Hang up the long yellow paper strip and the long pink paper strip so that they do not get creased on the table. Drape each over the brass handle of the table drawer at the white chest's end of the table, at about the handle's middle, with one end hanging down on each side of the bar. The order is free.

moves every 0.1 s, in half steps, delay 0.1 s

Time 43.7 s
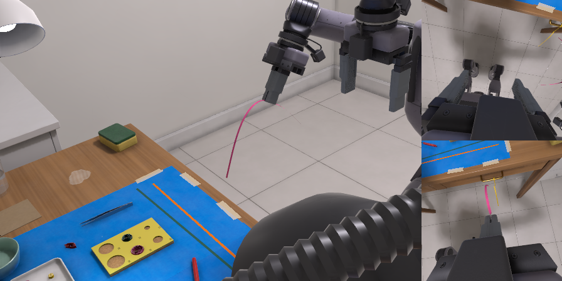C530 R521628505456584470444500583002e557607588 L560599439499600500444499583094e624558409

hold
hold
hold
hold
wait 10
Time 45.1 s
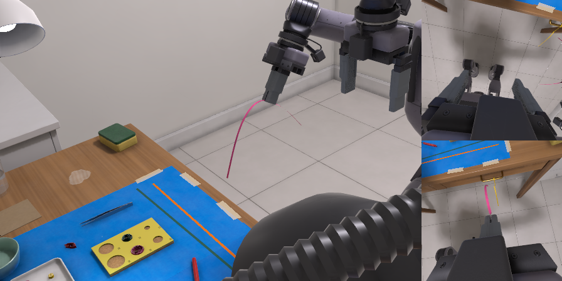C530 R521628505456584470444500583002e557607588 L560599439499600500444499583094e624558409

hold
hold
hold
hold
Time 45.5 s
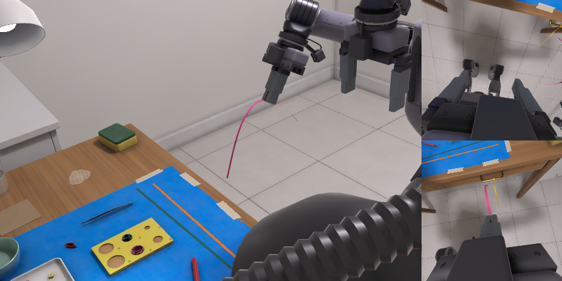C530 R521628505456584470444500583002e557607588 L560599439499600500444499583094e624558409

hold
hold
hold
hold
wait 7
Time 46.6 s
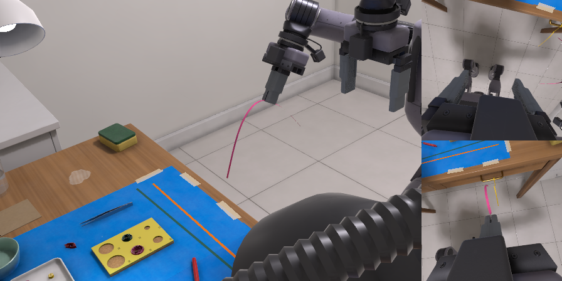C530 R521628505456584470444500583002e557607588 L560599439499600500444499583094e624558409

hold
hold
hold
hold
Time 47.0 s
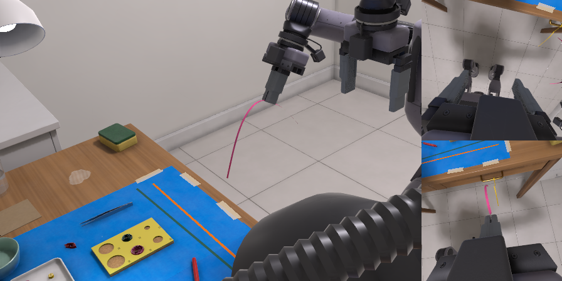C530 R521628505456584470444500583002e557607588 L560599439499600500444499583094e624558409

hold
hold
hold
hold
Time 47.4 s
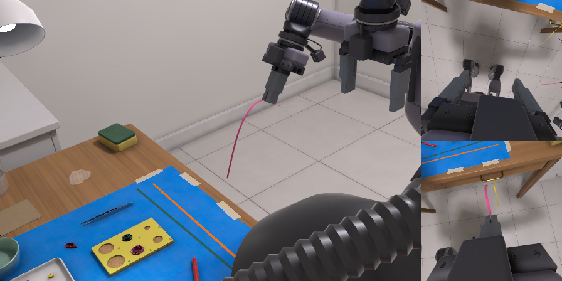C530 R521628505456584470444500583002e557607588 L560599439499600500444499583094e624558409

hold
hold
hold
hold
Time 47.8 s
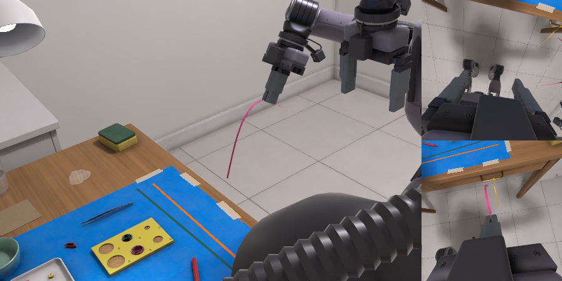C530 R521628505456584470444500583002e557607588 L560599439499600500444499583094e624558409

hold
hold
hold
hold
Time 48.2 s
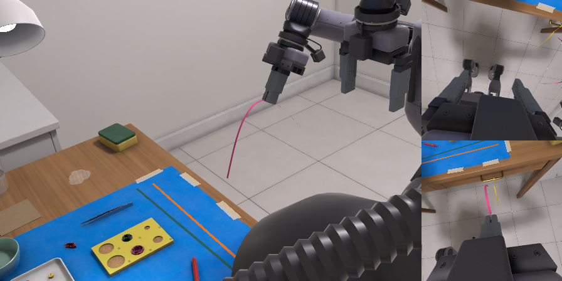C530 R521628505456584470444500583002e557607588 L560599439499600500444499583094e624558409

hold
hold
hold
R496500498
